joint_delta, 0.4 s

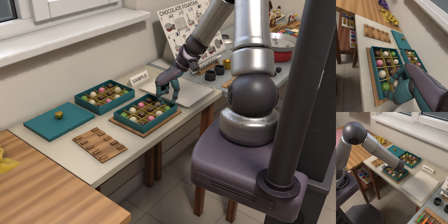R joints 61 41 19 107 38 36 -116, 423 -222 815, -4 -3 -100, 80 60 -5, 13, tips 15 26 125, 16 66 126, 6 44 67, -10 41 60, -21 41 54. Torso joints 631. Camera -114 718 1430, 42 -74 -52, -86 -50 2

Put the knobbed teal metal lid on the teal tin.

R494457493501492536530499t499501500i500499500m500500502r500499505l500500502
